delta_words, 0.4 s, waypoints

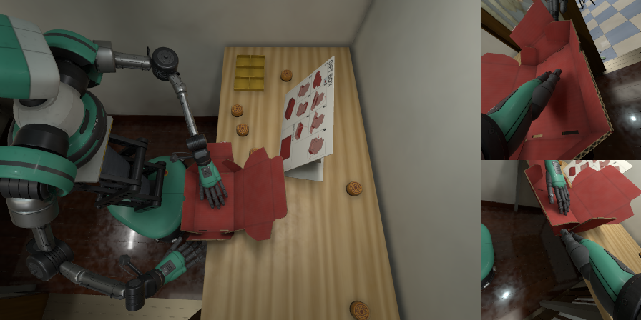R -260 954 25, -7 99 8, 75 0 66, 28, tips 55 104 75, 25 144 97, 5 150 106, -18 145 98, -40 123 85. L -156 988 314, 6 100 1, -29 1 96, 29, tips 56 -104 75, 27 -143 97, 3 -152 103, -18 -145 98, -40 -122 85. Base. Camera 1758, -3 92 40, 100 3 0

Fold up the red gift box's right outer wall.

R left 77 up 5 near 21 tipnear 1 cw 6 tipright 2 open 1t500500500i504502497m500504495r500500500l500499500 L right 19 down 12 away 4 tipaway 4 tipleft 2 close 16i500500500m508525520r500500500 B500500500
